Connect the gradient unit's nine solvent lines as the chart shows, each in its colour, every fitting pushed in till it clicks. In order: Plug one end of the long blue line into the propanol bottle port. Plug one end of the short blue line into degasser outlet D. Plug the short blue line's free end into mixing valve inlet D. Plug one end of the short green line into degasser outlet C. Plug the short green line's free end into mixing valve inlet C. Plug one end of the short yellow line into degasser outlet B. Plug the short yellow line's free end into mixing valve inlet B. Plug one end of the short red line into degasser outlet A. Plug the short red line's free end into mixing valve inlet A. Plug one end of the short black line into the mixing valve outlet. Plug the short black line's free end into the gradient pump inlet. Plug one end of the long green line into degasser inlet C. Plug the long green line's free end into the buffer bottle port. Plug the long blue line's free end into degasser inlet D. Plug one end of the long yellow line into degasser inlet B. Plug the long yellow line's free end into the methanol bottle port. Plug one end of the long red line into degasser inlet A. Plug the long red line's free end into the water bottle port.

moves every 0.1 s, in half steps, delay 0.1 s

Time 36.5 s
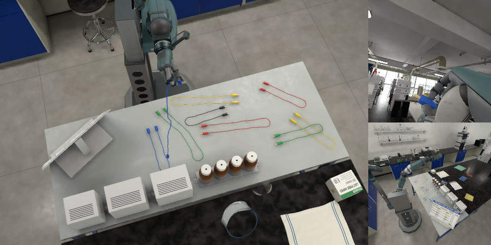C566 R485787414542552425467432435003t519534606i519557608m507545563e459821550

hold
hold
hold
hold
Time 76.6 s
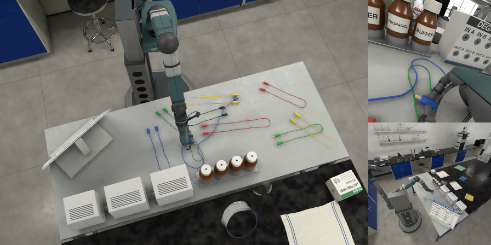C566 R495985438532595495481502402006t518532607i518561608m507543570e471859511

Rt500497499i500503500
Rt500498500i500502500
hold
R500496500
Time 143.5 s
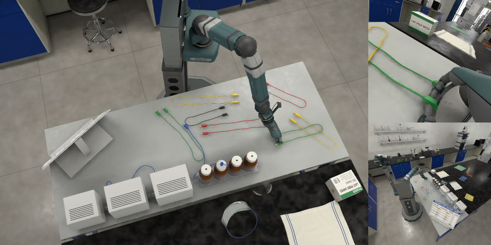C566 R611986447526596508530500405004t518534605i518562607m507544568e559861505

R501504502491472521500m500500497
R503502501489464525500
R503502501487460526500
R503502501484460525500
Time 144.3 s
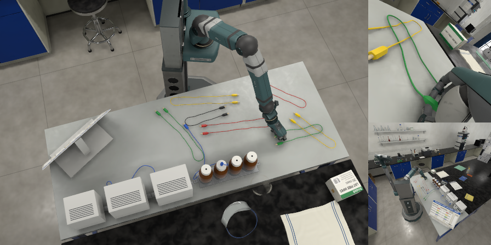C566 R611986447496600495569499427004t518534605i518562606m507544565e560860506

R501504502476462518500
R499504503475462517500
R499504503473462518500
R499504503472464516500
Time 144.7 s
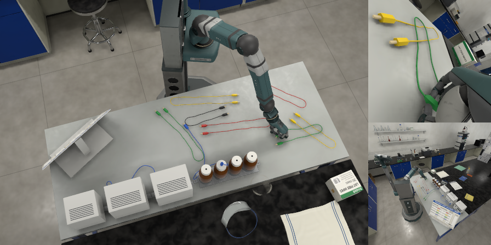C566 R611986446486595474588499452003t518535605i518561606m507544565e561860507

R499504503469464514500
R499504503466466513500
R499506503465468511500
R498506501462470510500
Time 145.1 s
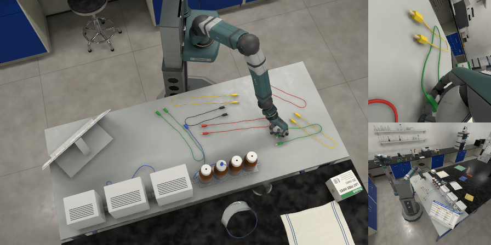C566 R611985446487585449597500475002t518535605i518561606m507544565e562861508

R498506501463474508500m500501500
R498506501475484505500i500499500
Rt500499500i500501500m500499500
Rt500497501i500502500m500499500
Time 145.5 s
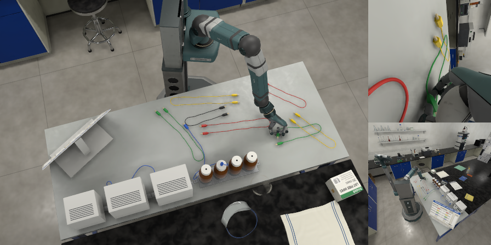C566 R611985445493572431599500489003t518536605i518562606m507544565e563863508

hold
hold
Rt500499502i499502502m499500509
Rt501501501i500499501m500500508
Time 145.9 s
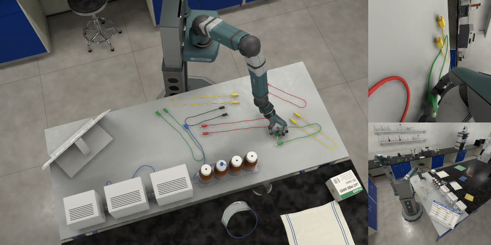C566 R611985445493572431599500489004t517534604i518562606m507543565e563863508

Rt501502501m500501502
Rt501502500m500500497
Ri500498500
Rm500500497
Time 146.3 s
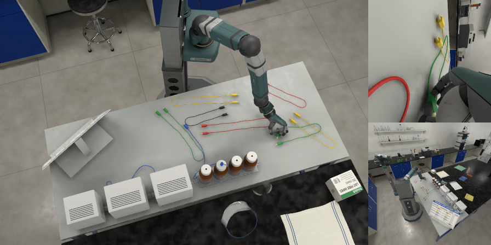C566 R611985445493572431599500490003t517535605i518562606m506543570e563863508

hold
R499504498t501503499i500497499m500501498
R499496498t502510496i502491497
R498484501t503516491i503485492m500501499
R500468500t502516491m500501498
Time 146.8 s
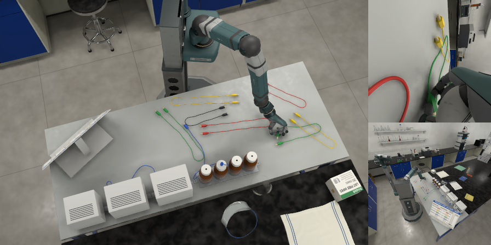C566 R611984445492572431599500490001t518537605i519561606m506544566e563862508

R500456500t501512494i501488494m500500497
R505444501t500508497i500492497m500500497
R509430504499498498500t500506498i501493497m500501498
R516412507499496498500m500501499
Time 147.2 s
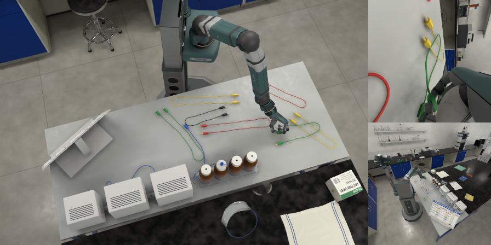C566 R612976445493572431599500490000t518538605i518561607m506544563e561856510

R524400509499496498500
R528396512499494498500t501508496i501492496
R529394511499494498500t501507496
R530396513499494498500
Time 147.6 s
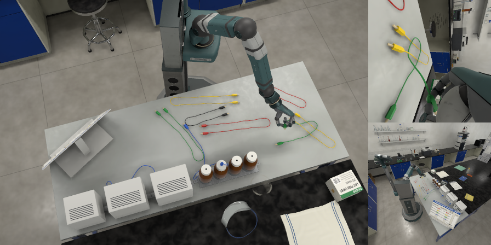C566 R616956447496571430600499493001t517537605i518561607m506545562e556843519

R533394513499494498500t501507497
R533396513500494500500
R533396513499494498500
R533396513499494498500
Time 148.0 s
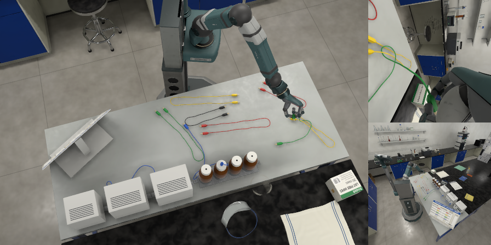C566 R623934450499571429600498497001t517537605i518561607m506545562e550832529

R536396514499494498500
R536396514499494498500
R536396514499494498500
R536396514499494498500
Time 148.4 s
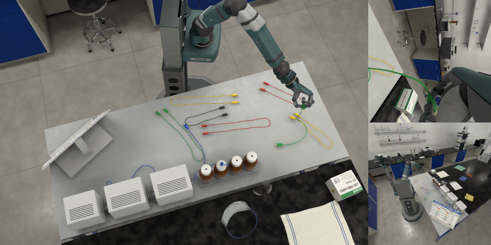C566 R631910453503570428600497502001t517537605i518561607m506545562e544825538

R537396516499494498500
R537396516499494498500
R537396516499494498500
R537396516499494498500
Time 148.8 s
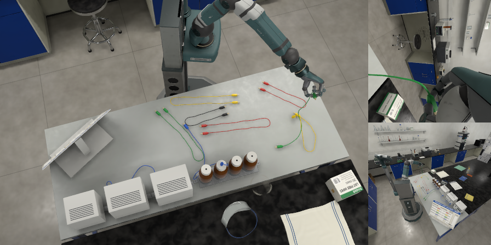C566 R638888456507569428600496506001t517537605i518561607m506545562e541822543

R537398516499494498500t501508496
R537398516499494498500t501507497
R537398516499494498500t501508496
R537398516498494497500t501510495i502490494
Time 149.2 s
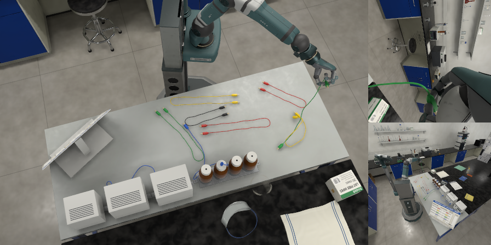C566 R645869459510569428599495510001t517537605i518561607m506545562e541822544

R539400515498494497500t502512494i503488493
R536406514499494498500t502514492i503486492
R529420511499496498500t503515491i503485491
R518454508t503517490i501483490
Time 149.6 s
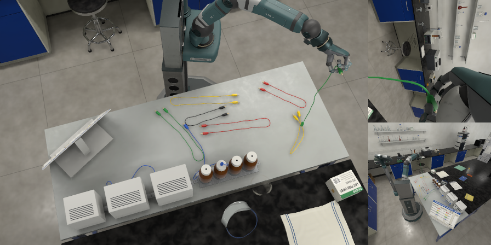C566 R653846462514568428599494514000t517538605i521560607m506545562e546824543

R506484503t503515491i502485491
R501498502t502512494i502488494m500500499
Rt502507497i502492496
Rt501506498i501493497
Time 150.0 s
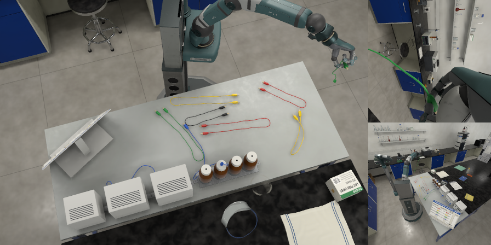C566 R655842463515568428599493515000t517537605i518560607m506545562e547825542

Rt501506497
Ri501493496m500500501
hold
hold
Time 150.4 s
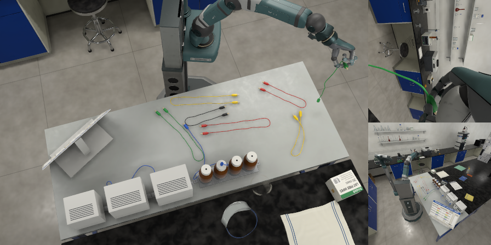C566 R655842463516568428599493515001t517536606i518560607m506545562e547825542

hold
hold
hold
hold
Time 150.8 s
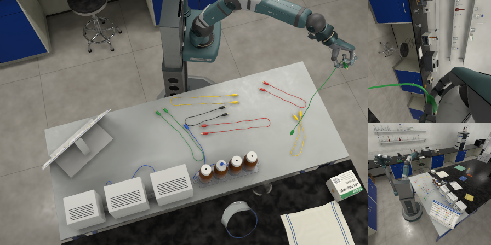C566 R655842463516568428599493515001t517536605i518560607m506545562e547825542

hold
hold
hold
hold
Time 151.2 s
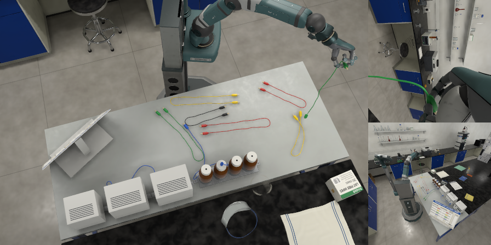C566 R655842463516568428599493515001t517536605i518560607m506545562e547825542

hold
hold
hold
hold
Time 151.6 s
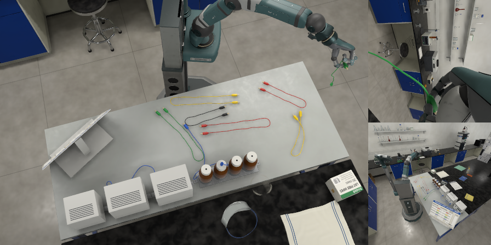C566 R655842463516568428599493515001t517536605i518560607m506545562e547825542

hold
hold
hold
hold
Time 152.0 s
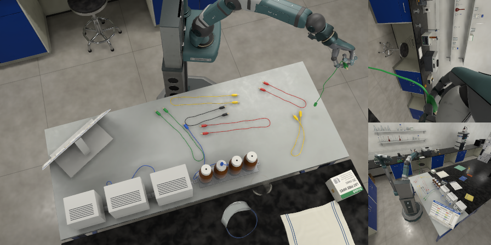C566 R655842463516568428599493515001t517536605i518560607m506545562e547825542

hold
hold
hold
hold
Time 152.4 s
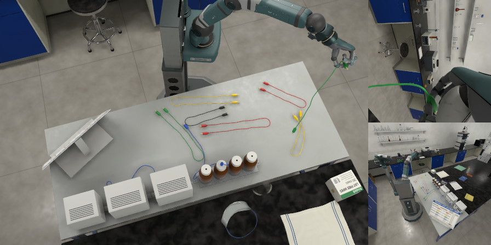C566 R655842463516568428599493515001t517536605i518560607m506545562e547825542

hold
hold
hold
hold
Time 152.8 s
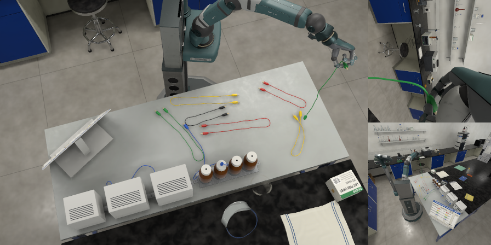C566 R655842463516568428599493515001t517536605i518560607m506545562e547825542

hold
hold
hold
hold
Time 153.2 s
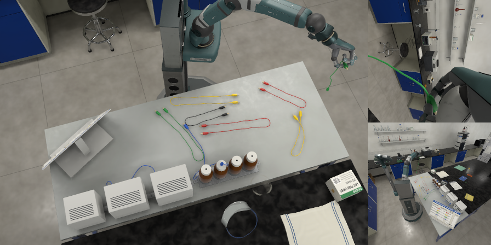C566 R655842463516568428599493515001t517536605i518560607m506545562e547825542

hold
hold
hold
hold
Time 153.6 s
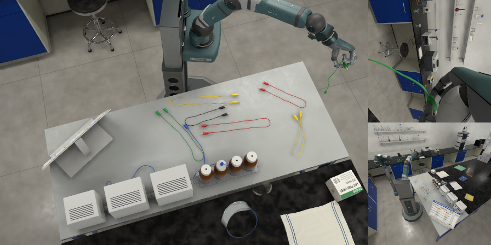C566 R655842463516568428599493515001t517536605i518560607m506545562e547825542

hold
hold
hold
hold
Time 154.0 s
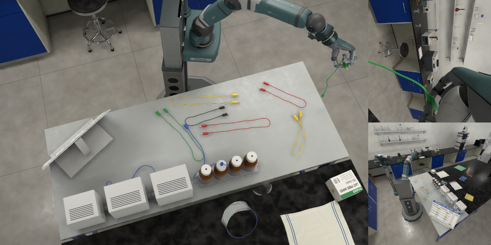C566 R655842463516568428599493515001t517536605i518560607m506545562e547825542

hold
hold
hold
hold
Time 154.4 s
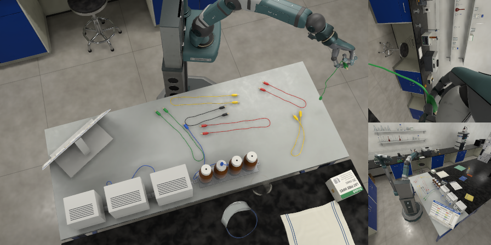C566 R655842463516568428599493515001t517536605i518560607m506545562e547825542

hold
hold
hold
hold
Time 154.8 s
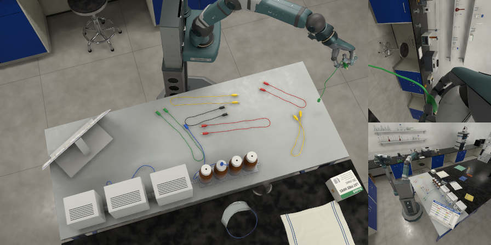C566 R655842463516568428599493515001t517536605i518560607m506545562e547825542

hold
hold
hold
hold
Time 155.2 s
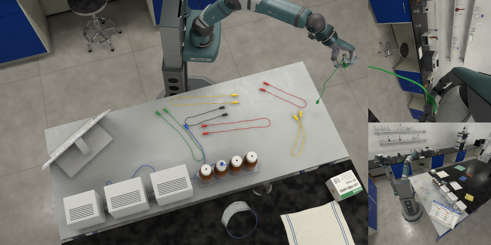C566 R655842463516568428599493515001t517536605i518560607m506545562e547825542

hold
hold
hold
hold
